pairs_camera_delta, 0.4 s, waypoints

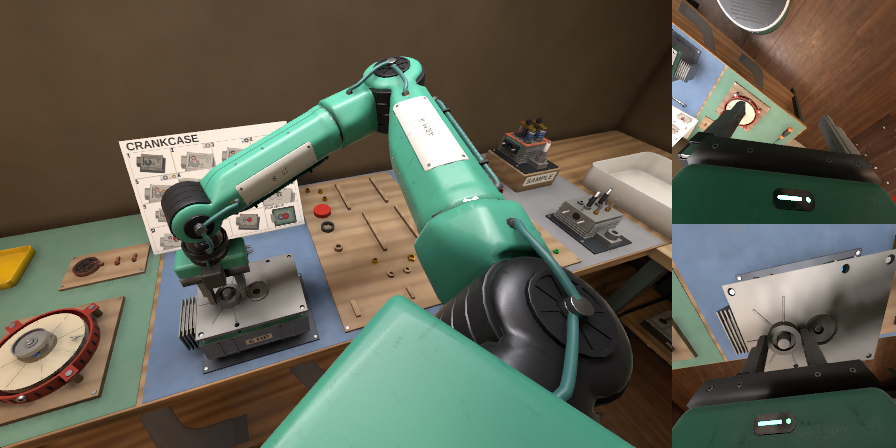R -211 135 570, 0 74 68, 95 -20 22, 48. L -517 158 77, 0 74 67, -66 51 -56, 110. Base. Head -49 42. Camera 598, 0 -74 -68

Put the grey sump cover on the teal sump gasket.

R: position x=+0 y=+3 z=+3 rotation rx=+0.2 ry=+0.3 rz=-0.3 grip=-10 | L: position x=+0 y=+0 z=+0 | base forward=+0 left=+0 turn_left=+0.0 | head pan=+0.2 tilt=+0.0
